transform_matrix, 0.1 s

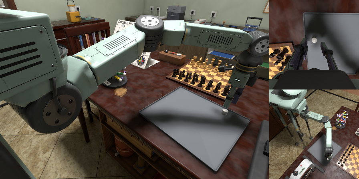R 731 -394 76, 0 0 -100, -95 31 0, 42. Base. Camera 107 -290 461, 72 42 -56, 51 -86 1
matrix: -0.309 -0.951 -0.004 0.731 -0.951 0.309 -0.001 -0.394 0.002 0.003 -1.000 0.076; gripper: 0.042
base: 0.000 0.000 0.000

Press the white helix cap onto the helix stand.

matrix: -0.310 -0.951 -0.004 0.731 -0.951 0.310 -0.002 -0.394 0.003 0.003 -1.000 0.067
